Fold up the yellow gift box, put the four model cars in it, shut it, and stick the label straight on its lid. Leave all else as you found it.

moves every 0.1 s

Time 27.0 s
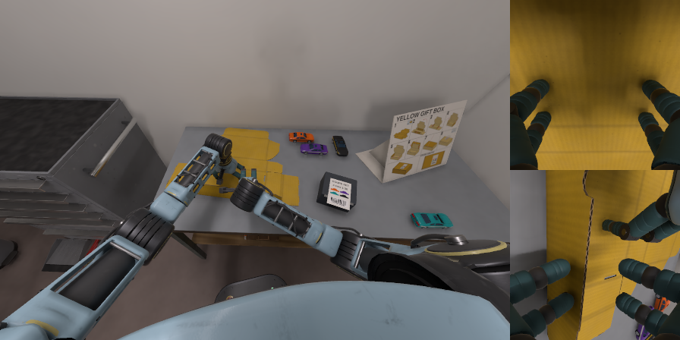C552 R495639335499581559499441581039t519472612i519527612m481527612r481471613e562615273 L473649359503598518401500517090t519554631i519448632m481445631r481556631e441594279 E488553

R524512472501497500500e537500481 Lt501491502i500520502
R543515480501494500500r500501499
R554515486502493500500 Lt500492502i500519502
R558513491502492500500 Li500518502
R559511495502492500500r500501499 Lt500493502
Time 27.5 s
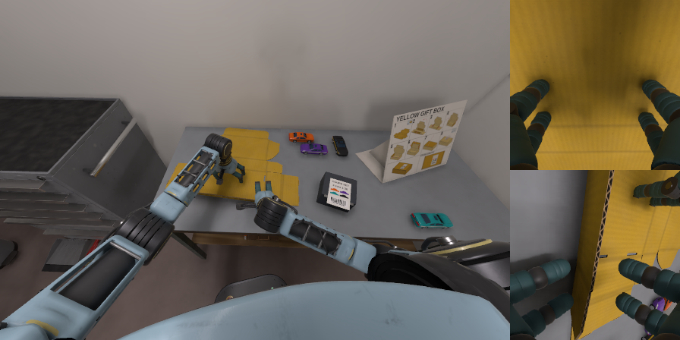C552 R510643326494579561494439579039t519472612i519527612m481527612r481472613e583612265 L473649358503598518401500517090t519554632i519448632m481445631r481556631e441594279 E488553

R548508498501493499500 Lt500493502i500516503
R530504500 Lt500494502
Li500514502
Lt500494501i500513502
Li500512502
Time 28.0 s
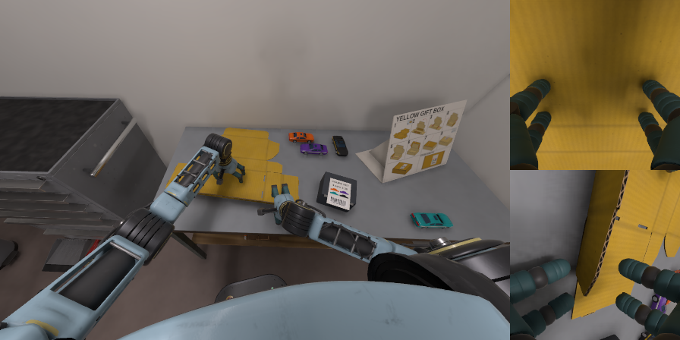C552 R523645325491578561489438578039t519472612i519527612m481527612r481472612e597605262 L473649358503598518401500517089t519554632i519448632m481445631r481556631e441594279 E488553

Lt500495501i500511502
Li500511502
Lt500496501i500510502
R498502502 Lt500497501i500509502
R497502503 Li500508501
hold
Lt500498500i500507501
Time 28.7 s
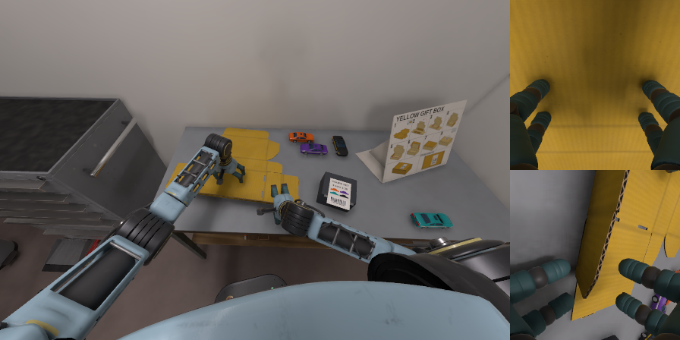C552 R522645326491578561489438578039t519472612i519527612m481527612r481472612e597605262 L473649358503598518401500517090t519554632i519448632m481445631r481556631e441594279 E488553

Li500506501
Lt500499500i500505502
Li500504502
R500501503499498500500 Lt500500501
R502500511499493500500 Li500503502
R504498521499485500500 Lt500501500i500502501
R501494531499476500500 Lt500501500i500501501
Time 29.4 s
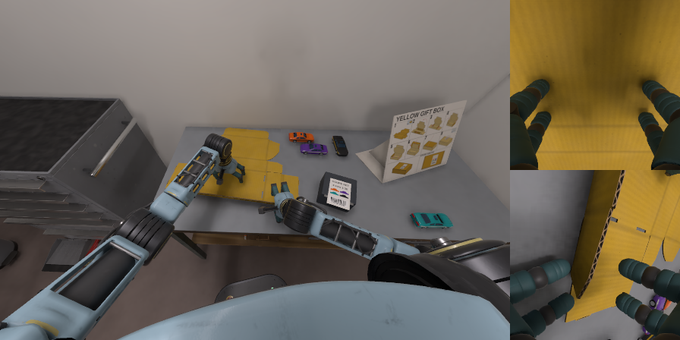C552 R523645328487579560484438577039t519472612i519527612m481527612r481472612e599603264 L473649358503598518401500517090t519554632i519448632m481445631r481556631e441594279 E488553

R495490537499469500500e522470532 Lt500502500
R487488538499465501500e516471536 Li500500501
R480488536500462501500t500501499 Li500499501
R473489531500460501500 Lt500503500i500498500
R467490526500459501500 Li500497500
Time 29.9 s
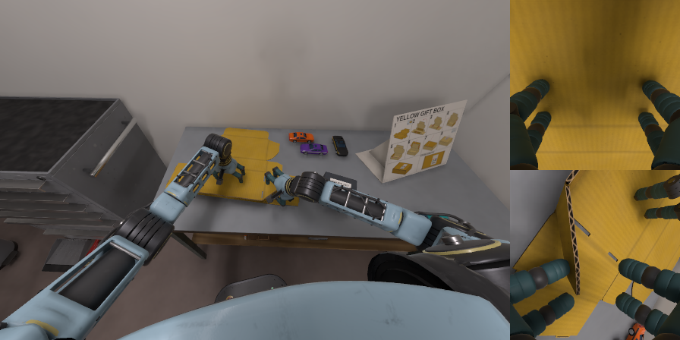C552 R517641340462579547450439562039t519472612i519527612m481527612r481472612e604593277 L473650358503598518401500517090t519554631i519448632m481445631r481556631e441594279 E488553

R462491519500460501500 Lt500504500
R459493513500461501500 Li500496500
R457495505500463501500 Lt500505500i500495500
R456498499500466501500 Lt500505499i500494500
R457501492500470501500 Li500493500
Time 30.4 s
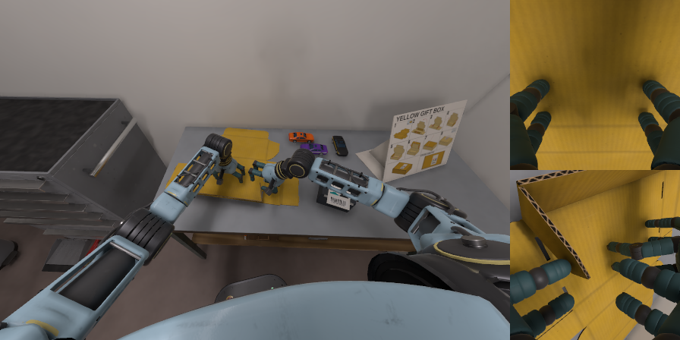C552 R502639344443579522426439528038t519473612i519527612m481527612r481472612e596592290 L473650358503598517401500517091t519555632i519448632m481445631r481556631e441594279 E488553

R459506486499476500500 Lt500505499
R464510479499484500500 Li500493499
R470513477 Li500493499
R480510483 Li500492499
R491505493
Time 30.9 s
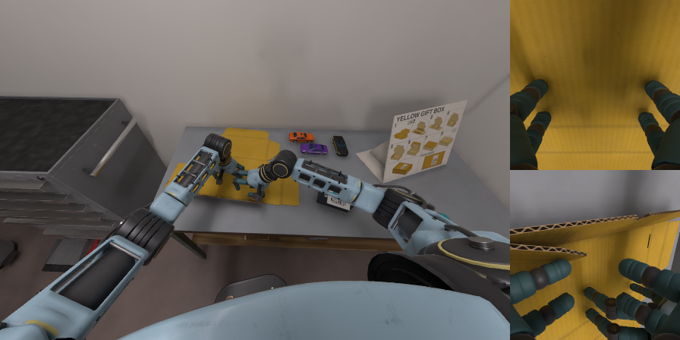C552 R488642336439579508422439511038t519473611i519527612m481527612r481472612e587595293 L473650358504598517401501517094t519556631i519446632m481445631r481556631e441594279 E488553

R506495508 Li500491499
R519487519500502500500t500499501
R530483525500509500500 Li500491498
R536484523500517500500
R541489518500526500500 Li500492498
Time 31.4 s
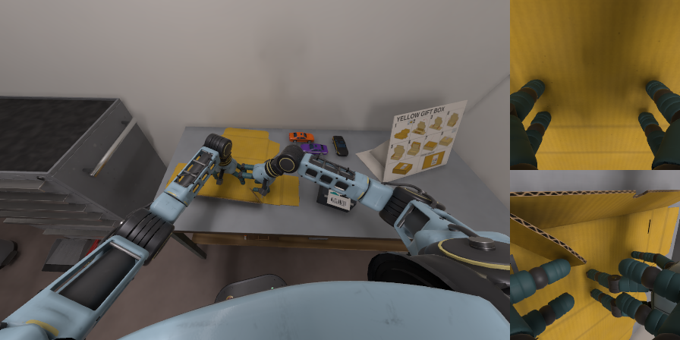C552 R495637341440579513423439517039t519472612i519527612m481527612r481472612e592592293 L473650358503598518401500517099t519557631i519442631m481445631r481556631e441594279 E488553

R544493511500532500500
R543497503500535500500 Lt500502500
R539500500500531500500 Lt500501500i500496500
R534504507500511499500 Li500497500
R531509517499488498500
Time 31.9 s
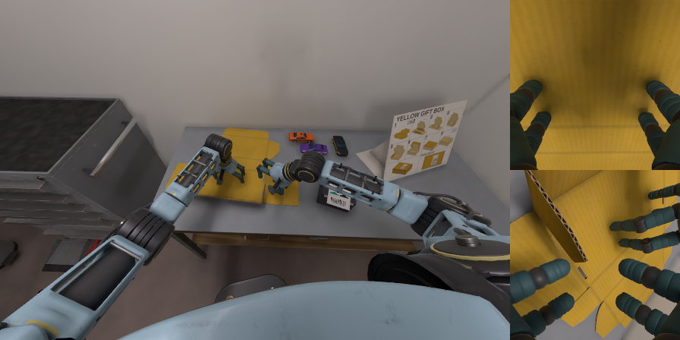C552 R512636344450579535436439546039t519472612i519527612m481527612r481472612e604588284 L473650358503598518401500516100t519557631i519441631m481445631r481556631e441594279 E488553

R529512527499470497500 Lt500501500i500498500
R529513532499462498500 Li500499500
R528512536499460499500 Lt500500501
R526514539500461499500 Li500500501
R520518545500470500500
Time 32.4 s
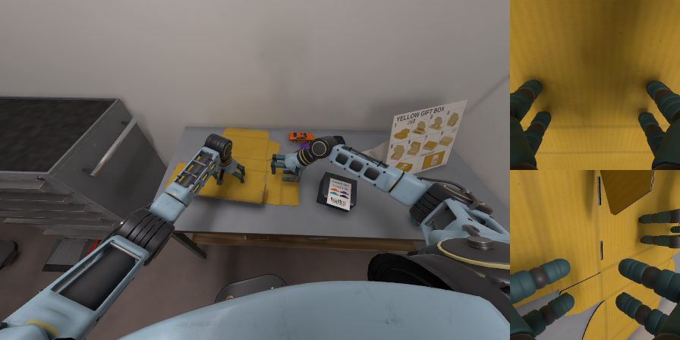C552 R524641356442581508420442512039t519472612i519527612m481527612r481472612e601585291 L473650358502598518401499516100t519558631i519441630m481445631r481556631e441594279 E488553

R513521547500480500500 Lt500499500i500501501
R506517535500490500500
Li500502501
Li500503501
Lt499499501i500504501
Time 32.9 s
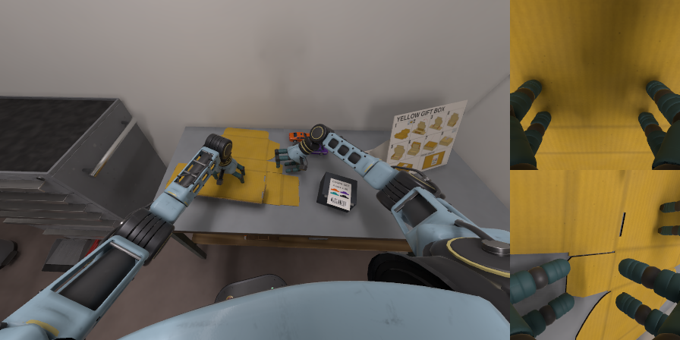C553 R528646367441581498419441498039t519472612i519527612m481527612r481472612e589587300 L473650358503598518401500516100t519557630i519441630m481445631r481556631e441594279 E488553

hold
R499501501500500499500 Lt500498501i500505501
Li500505502
R499502502 Lt500497502
R498509504 Li500506503
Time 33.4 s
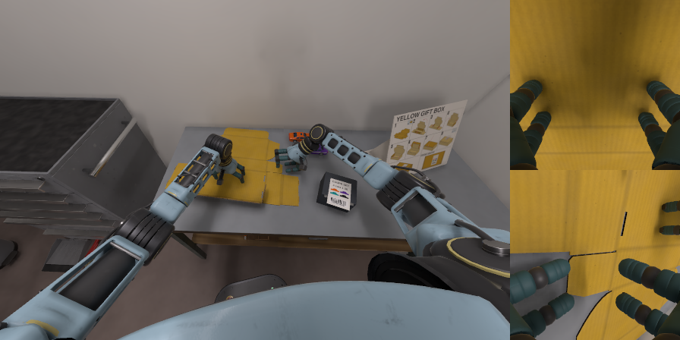C553 R528646368442581498419441498039t519472612i519527612m481527612r481472612e589587300 L473650358503598518401500516100t518558631i519441630m481445631r481556631e441594279 E488553

R497514506 Lt500496502
R496516506 Li500507502
R496513505
R494509503 Lt500496501i500508502
R493504502 Lt500495501i500509502
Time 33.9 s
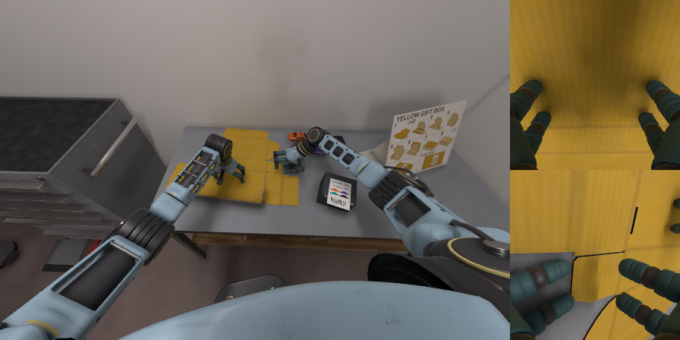C553 R527651369441581498419441498039t519472612i519527612m481527612r481472612e584588301 L473650358502598518401499516100t519558631i519441630m481445631r481556631e441594279 E488553

R492502502
R493501502502500500500
R493500501509500500500 Lt500494501i500510503
R493499500517499501500 Li500510503
R494498499523499501500t500500499 Lt500493502i500510503
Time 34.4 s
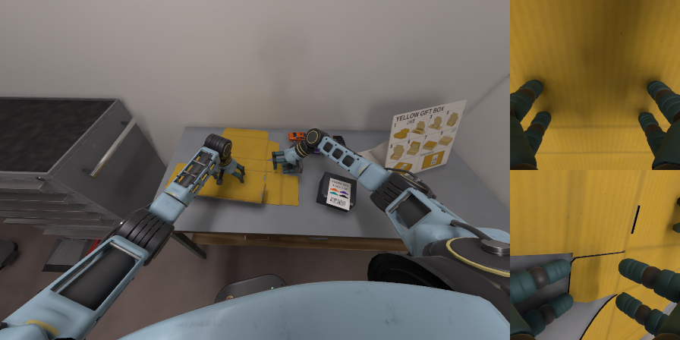C552 R526651370442582504418443494038t519473612i519527612m481527612r481471613e587589299 L473650358503598518401500516100t519558630i519442631m481445631r481556631e440594279 E488553

R494497499525499501500 Lt500492502i500511503
R494496499526499502500r500502498
R494496499524501501500t500499501 Li500511503
R493497501517507501500r500503498 Lt500491502i500512503
R492499503510515500500
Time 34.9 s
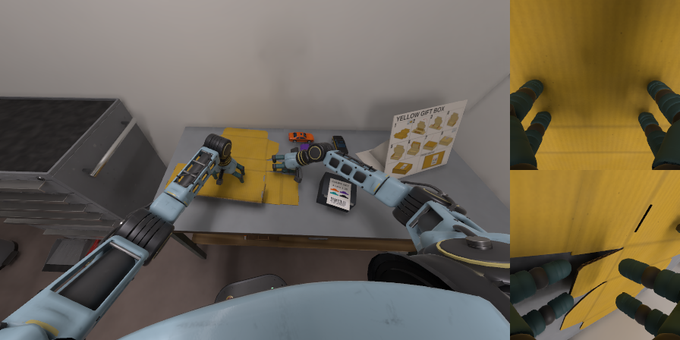C553 R525650370443576532418447478038t519473612i519527612m481527612r481472612e597590290 L473650358503598518401500516100t519558630i519442631m481445631r481556631e440594279 E488553

R491500505504520501500r500502498 Lt499490502
R491500506501523501500 Li500513502
R491500507500524501500
R492500507500524501500 Lt500490503i500514503
R493499507499523502500 Lt500489503i500515503
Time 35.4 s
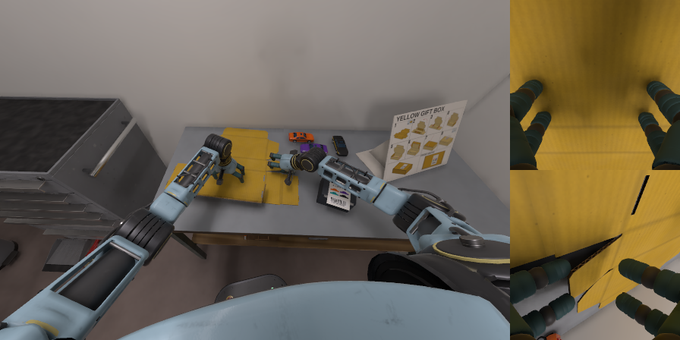C552 R524649372456575550415448502038t519472612i519527612m481527612r481473611e596593288 L473650358503598518401500515100t518558630i519442630m481445631r481556631e440594279 E488553

R495498507496521503500
R496497506491515505500r500501500 Li500516503
R496495505485507507500r500500501 Lt500488502
R495494505482499509500
R493493504481493509500 Lt500487502i500517503
